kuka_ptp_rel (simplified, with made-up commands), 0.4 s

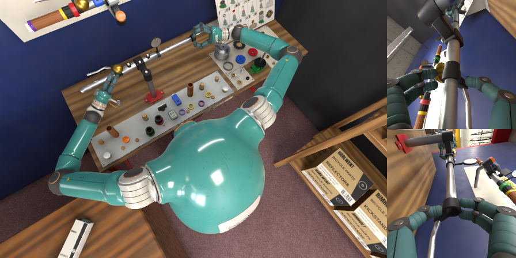R joints 56 84 -51 83 10 54 75, 569 -287 181, 41 91 -2, 7 -1 100, 25, tips 0 -22 129, 12 21 130, -12 20 130. L joints 55 63 -53 94 35 41 2, 568 118 184, 41 -83 37, 63 -3 -77, 45, tips 0 32 130, 12 -31 131, -12 -31 131. Torso joints 442. Base. Camera -67 134 932, 28 -21 -94, -54 -84 3

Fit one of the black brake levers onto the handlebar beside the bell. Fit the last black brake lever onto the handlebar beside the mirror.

R: PTP_REL {A1 0.52, A2 -0.79, A3 0.13, A4 4.15, A5 -0.31, A6 -4.93, A7 0.01}
R: GRIP(9.9)
L: GRIP(45.7)
